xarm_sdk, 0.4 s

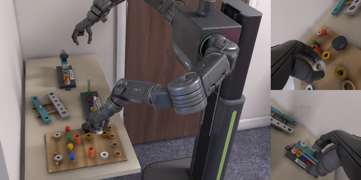R 494 -309 214, 0 0 -100, 100 0 0, 40, tips 13 13 104, 20 66 105, 5 66 105, -9 34 55, -18 32 50. L 504 160 63, 0 0 -100, -100 7 0, 20, tips 12 -24 104, 20 -56 105, 5 -56 105, -8 -33 51, -18 -33 46. Base. Camera 666 1125 856, -25 -81 -53, -96 27 4
right.set_servo_cartesian([493.6, -309.4, 214.3, 179.8, 0.1, 90.2])
right.set_gripper_position(423)
right.move_thumb(12.7, 13.0, 104.5)
right.move_index(19.6, 65.6, 105.1)
right.move_middle(5.4, 65.8, 104.9)
right.move_ring(-8.6, 33.9, 55.4)
right.move_little(-17.7, 32.5, 49.8)
left.set_servo_cartesian([503.8, 160.1, 62.8, 179.8, -0.1, -94.0])
left.set_gripper_position(209)
left.move_thumb(12.4, -23.6, 104.3)
left.move_index(20.3, -56.3, 105.3)
left.move_middle(5.4, -55.8, 105.0)
left.move_ring(-8.4, -33.3, 51.0)
left.move_little(-17.6, -33.2, 45.6)
base.move(0.0, 0.0, 0.0)

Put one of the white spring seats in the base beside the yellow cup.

right.set_servo_cartesian([494.2, -309.8, 214.3, 179.8, 0.0, 90.2])
right.set_gripper_position(426)
right.move_thumb(12.8, 12.7, 104.5)
right.move_index(19.6, 65.8, 105.1)
right.move_middle(5.4, 66.0, 104.9)
right.move_ring(-8.8, 34.0, 55.4)
right.move_little(-17.1, 32.5, 50.3)
left.set_servo_cartesian([498.1, 64.4, 114.9, 179.8, 0.0, -91.5])
left.set_gripper_position(51)
left.move_thumb(14.0, -37.5, 100.2)
left.move_index(19.0, -47.8, 103.1)
left.move_middle(5.2, -49.1, 102.8)
left.move_ring(-8.3, -33.8, 48.4)
left.move_little(-17.4, -33.2, 44.5)
base.move(0.0, 0.1, 0.0)
